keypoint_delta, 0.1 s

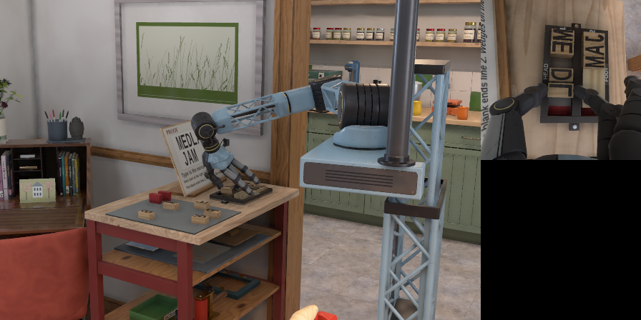R -41 574 2217, 30 87 38, 84 -6 -53, 47, tips 0 -37 176, 30 116 164, 0 34 178, -30 116 164. Base. Camera 616, 0 21 98, 100 -1 0

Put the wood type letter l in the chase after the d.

R503503498508498495483502510t500501500i500500500m500497500r500501500 B500500500
